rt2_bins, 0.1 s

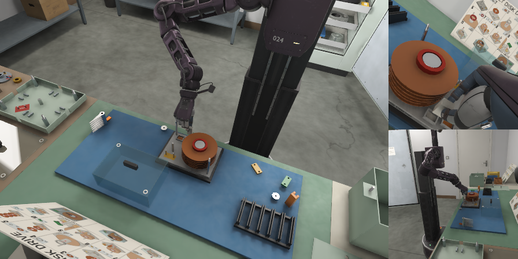R 395 -243 104, 0 14 -99, 100 0 0, 2, tips 13 28 104, 14 48 105, 5 38 53, -9 35 47, -18 35 43. Base. Camera 987 -20 799, -63 -22 -74, -37 93 5

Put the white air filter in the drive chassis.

0 128 128 126 128 128 128 253 128 128 128 128 128 128 128 128 128 128 128 128 128 128 128 128 128 128
